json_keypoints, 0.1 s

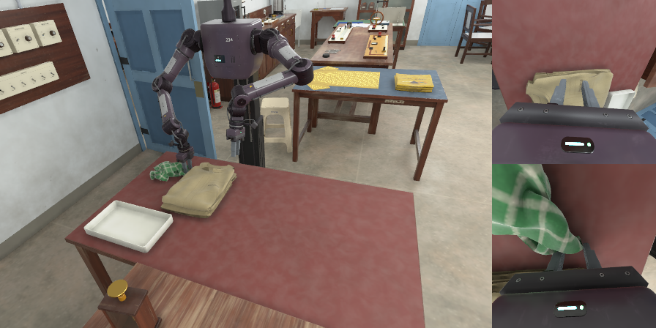R 406 -174 13, 2 0 -100, -100 0 -2, 37. L 469 172 212, 31 0 -95, 95 0 31, 30. Base. Camera 1526 725 932, -75 -36 -55, -39 92 -7
{"right": {"points": [402.9, -173.8, 133.1, 433.8, -174.3, 13.7, 377.3, -174.4, 12.5]}, "left": {"points": [431.9, 172.6, 326.4, 493.1, 172.6, 220.2, 445.3, 172.4, 204.5]}, "base": [0.0, 0.0, 0.000]}

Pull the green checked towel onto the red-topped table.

{"right": {"points": [403.0, -173.8, 131.4, 431.8, -174.3, 11.8, 377.4, -174.4, 11.1]}, "left": {"points": [432.1, 172.5, 326.4, 493.4, 172.6, 220.2, 445.5, 172.4, 204.6]}, "base": [0.2, 0.0, 0.000]}
